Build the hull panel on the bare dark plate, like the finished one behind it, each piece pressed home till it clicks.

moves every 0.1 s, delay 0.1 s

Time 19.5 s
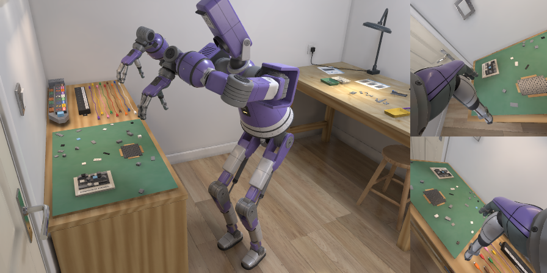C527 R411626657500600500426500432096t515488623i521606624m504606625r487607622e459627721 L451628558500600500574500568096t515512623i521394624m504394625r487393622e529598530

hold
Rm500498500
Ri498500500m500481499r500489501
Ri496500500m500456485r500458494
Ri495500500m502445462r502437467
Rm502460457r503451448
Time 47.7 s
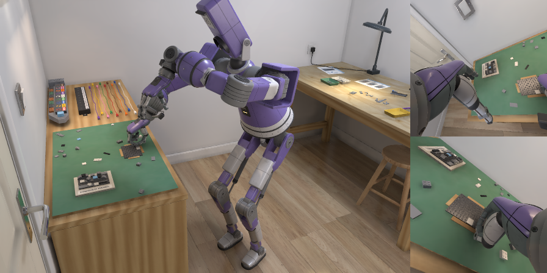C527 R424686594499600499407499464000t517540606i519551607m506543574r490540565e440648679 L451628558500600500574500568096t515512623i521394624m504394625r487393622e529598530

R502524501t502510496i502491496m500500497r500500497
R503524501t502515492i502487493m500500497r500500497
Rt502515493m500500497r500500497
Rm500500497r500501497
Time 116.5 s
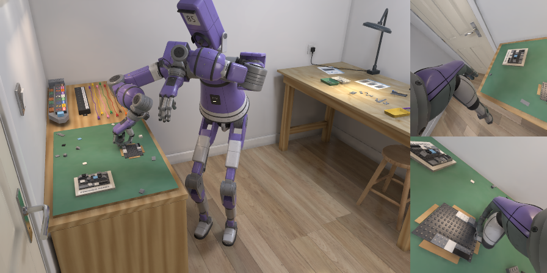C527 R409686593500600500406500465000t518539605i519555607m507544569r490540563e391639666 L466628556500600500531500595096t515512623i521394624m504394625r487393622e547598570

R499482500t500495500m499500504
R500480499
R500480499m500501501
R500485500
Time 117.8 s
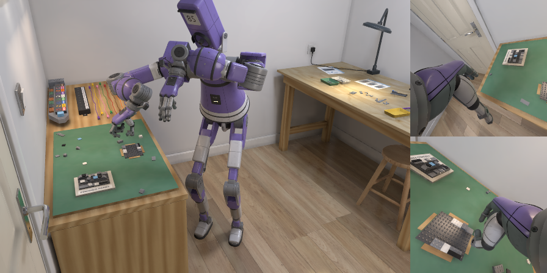C527 R409675593500600500406500465012t518528606i517566608m506543574r490541566e392636664 L467628556500600500531500595096t515512623i521394624m504394625r487393622e548598570

R502499500 B493530500
B492532501
B493530501
B494525500
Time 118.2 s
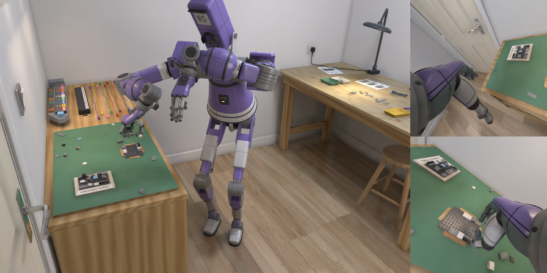C527 R422675592500600500406500465012t518528606i517566608m506543574r490540566e403636663 L479628555500600500531500595096t515512623i521394624m504394625r487393622e560598569

B495518500
B497509500
hold
hold
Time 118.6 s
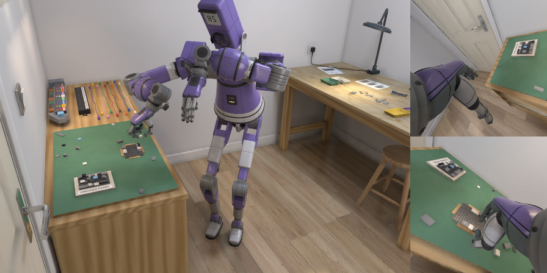C527 R430674592500600500407500465012t518528606i517566608m506543574r490540566e412636663 L488628554500600500531500595096t515512623i521394624m504394625r487393622e569598568

hold
hold
hold
hold
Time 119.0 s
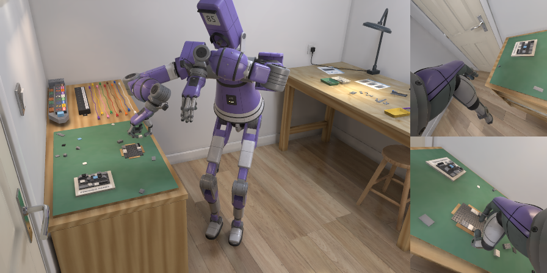C527 R430675592500600500407500465012t518528606i517566608m506543574r490540566e411636663 L487628554500600500531500595096t515512623i521394624m504394625r487393622e568598568

hold
hold
Re498493500
Re496486500
Re496483499
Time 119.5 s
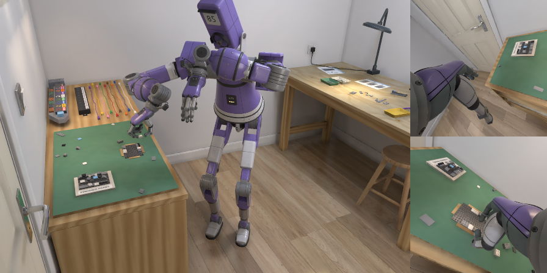C527 R430675592500600500407500464012t518528606i517566608m506543574r490540566e411635663 L487628554500600500531500595096t515512623i521394624m504394625r487393622e568598568

Re497485499
hold
hold
hold
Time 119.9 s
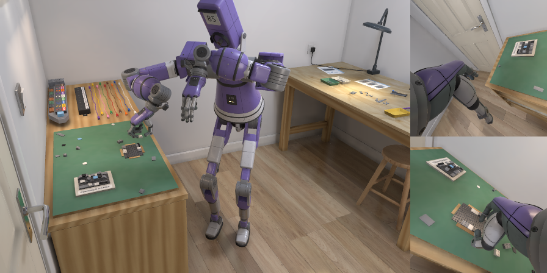C527 R430675592500600500406500465012t518528606i517566608m506543574r490540566e410629663 L487628554500600500531500595096t515512623i521394624m504394625r487393622e568597568

hold
R504501495500501500500
R509503489500503500500e504504481
R517506480500506500500
R523508474500507500500
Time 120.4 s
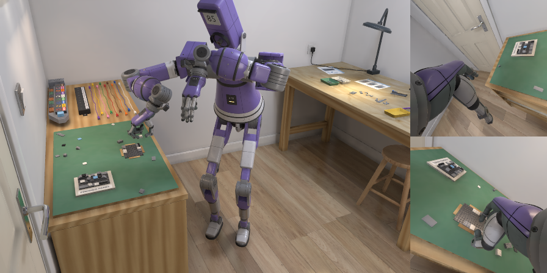C527 R431675590500600500406500466012t518528606i517566608m506543574r490540566e411630659 L487628554500600500531500595096t515512623i521394624m504394625r487393622e568598568

R527511469500508500500e517507453
R527513468500509500500e518496452
R522511474500508500500e516492461
R516511482500505500500e513494473
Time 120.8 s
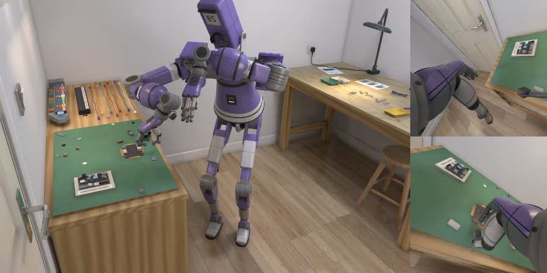C527 R442679578500600500403500477012t518528606i517566608m506543574r490540566e417632641 L487628554500600500531500595096t515512623i521394624m504394625r487393622e568598568

R508508491499503500500e507495486
R503506496e502497495
R500503499e500497499
hold
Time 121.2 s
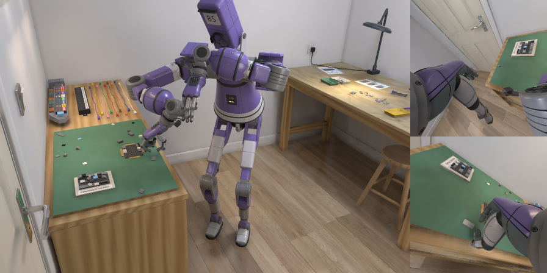C527 R446683573500600500401500483012t518528606i517566608m506543574r490540566e421630633 L487628554500600500531500595096t515512623i521394624m504394625r487393622e568598568

hold
hold
hold
R498505491
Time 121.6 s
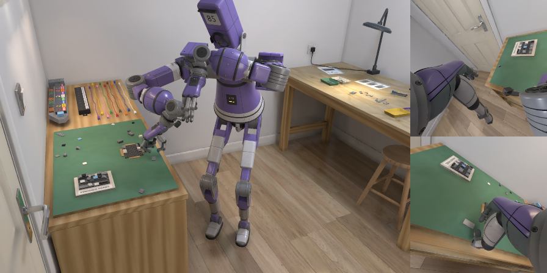C527 R446683573500600500402500483012t518528606i517566608m506543574r490540566e421630633 L487628554500600500531500595096t515512623i521394624m504394625r487393622e568597568

R497510483500501500500
R498512485
R500511494
R500508500
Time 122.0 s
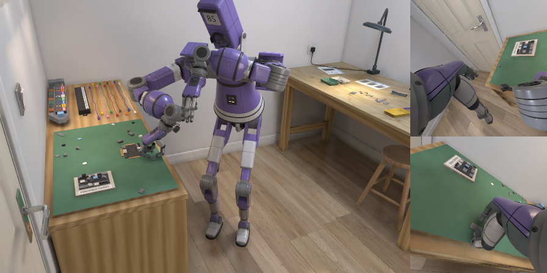C527 R445687568500600500401500484012t518528606i517566608m506543574r490540566e423631631 L487628554500600500531500595096t515512623i521394624m504394625r487393622e568597568

R500505501
hold
hold
Rt500502500i500497500
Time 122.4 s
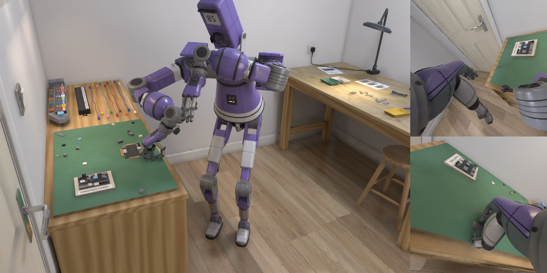C527 R445689568500600500401500484012t518528606i518566608m506543574r490540566e423632631 L487628554500600500531500595096t515512623i521394624m504394625r487393622e568597568

Rt500505500i500495500
hold
Ri501496500
Ri501496500
